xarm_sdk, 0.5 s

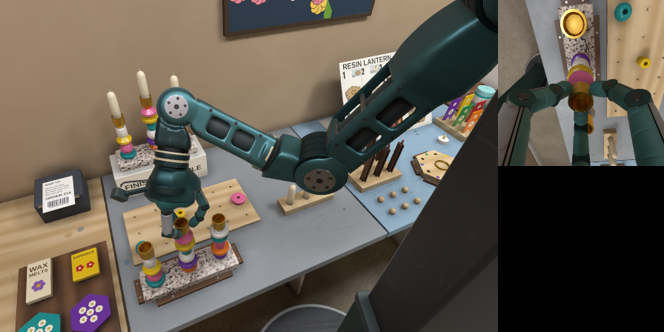R 121 411 197, 1 -1 -100, 97 -26 1, 27, tips 0 -21 153, 18 11 153, -20 12 154. Base. Camera -283 315 730, 73 -7 -68, -7 -100 3
arm.set_servo_cartesian([120.5, 410.6, 197.4, 179.6, 0.3, 75.0])
arm.set_gripper_position(156)
arm.move_thumb(0.0, -21.2, 153.5)
arm.move_index(18.4, 10.6, 153.4)
arm.move_middle(-20.1, 11.6, 153.8)
base.move(0.0, 0.0, 0.0)

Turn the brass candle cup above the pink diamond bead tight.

arm.set_servo_cartesian([120.3, 410.2, 196.2, 179.4, 0.1, 12.0])
arm.set_gripper_position(53)
arm.move_thumb(0.0, -7.4, 146.7)
arm.move_index(2.3, 2.0, 144.7)
arm.move_middle(-1.1, 0.6, 144.3)
